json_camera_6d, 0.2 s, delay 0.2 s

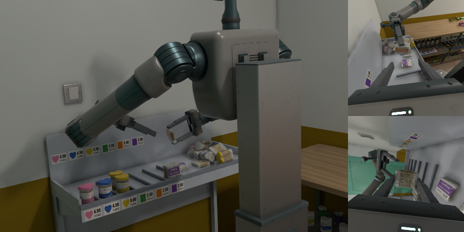R -8 90 1971, -77 40 -49, 26 91 33, 74. L -115 78 1900, 81 41 42, 44 6 -90, 86. Base. Camera 630, -5 -98 -19
{"right": {"position": [-0.008, 0.090, 1.971], "rotation": [-0.580, -0.121, 0.805, 0.264, 0.907, 0.327], "gripper": 0.074}, "left": {"position": [-0.115, 0.078, 1.900], "rotation": [0.391, -0.911, 0.133, 0.441, 0.059, -0.896], "gripper": 0.086}, "base": [0.000, 0.000, 0.000]}

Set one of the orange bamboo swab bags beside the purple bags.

{"right": {"position": [-0.008, 0.090, 1.971], "rotation": [-0.579, -0.125, 0.806, 0.259, 0.909, 0.327], "gripper": 0.072}, "left": {"position": [-0.097, 0.063, 1.926], "rotation": [0.372, -0.925, -0.074, 0.368, 0.221, -0.903], "gripper": 0.086}, "base": [0.000, 0.000, 0.000]}
